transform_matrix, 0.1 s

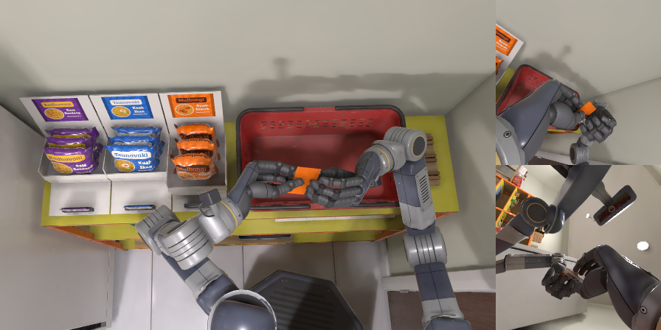R 362 136 1212, -18 98 11, -88 -21 42, 17, tips 15 31 124, 21 63 125, 4 64 125, -12 64 121, -27 66 110. L 365 168 1225, 28 -95 -11, -89 -30 35, 0, tips 15 -40 124, 20 -54 125, 4 -52 125, -12 -48 122, -27 -50 109. Base. Camera 149 215 2061, 26 5 -96, 21 -98 0
right matrix: -0.431 -0.885 -0.176 0.362 0.022 -0.205 0.979 0.136 -0.902 0.418 0.108 1.212; gripper: 0.017; thumb: 0.015 0.031 0.124; index: 0.021 0.063 0.125; middle: 0.004 0.064 0.125; ring: -0.012 0.064 0.121; little: -0.027 0.066 0.110
left matrix: 0.364 -0.889 0.278 0.365 -0.004 -0.300 -0.954 0.168 0.932 0.346 -0.113 1.225; gripper: 0.000; thumb: 0.015 -0.040 0.124; index: 0.020 -0.054 0.125; middle: 0.004 -0.052 0.125; ring: -0.012 -0.048 0.122; little: -0.027 -0.050 0.109
base: 0.000 0.000 0.000

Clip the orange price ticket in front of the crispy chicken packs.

right matrix: -0.431 -0.885 -0.176 0.361 0.022 -0.205 0.978 0.136 -0.902 0.418 0.108 1.212; gripper: 0.010; thumb: 0.015 0.035 0.124; index: 0.021 0.060 0.125; middle: 0.004 0.059 0.125; ring: -0.012 0.060 0.121; little: -0.027 0.061 0.110
left thumb: 0.015 -0.049 0.121; index: 0.020 -0.049 0.123; middle: 0.004 -0.050 0.124; ring: -0.012 -0.047 0.121
